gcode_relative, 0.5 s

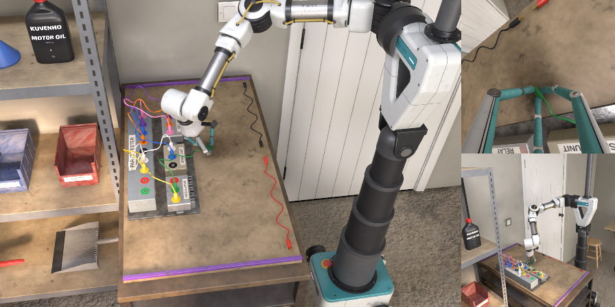R 546 -255 26, -34 -25 -91, 73 53 -42, 13, tips 0 -16 199, 10 5 199, -11 6 199. Base. Camera 682 1005 1229, -12 -71 -70, -99 15 2

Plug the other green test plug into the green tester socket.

G91 G1 X1.0 Y3.8 Z36.2 A1.1 B-1.2 C-0.9 S0.0
M100 (thumb) 0.0 4.2 -1.5
M100 (index) -7.3 -3.8 -3.9
M100 (middle) 7.1 -4.0 -3.1
